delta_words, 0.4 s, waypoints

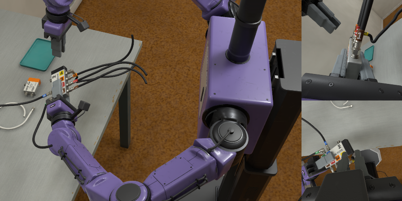R -256 908 927, -11 99 -10, 26 12 96, 17. L -250 985 841, -20 -1 98, 45 89 9, 24. Camera 2049, 3 78 63, 100 -4 0

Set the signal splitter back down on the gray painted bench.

R left 19 down 40 near 15 cw 35 tipright 6 L left 26 down 39 near 6 tipnear 5 tipleft 24 close 24
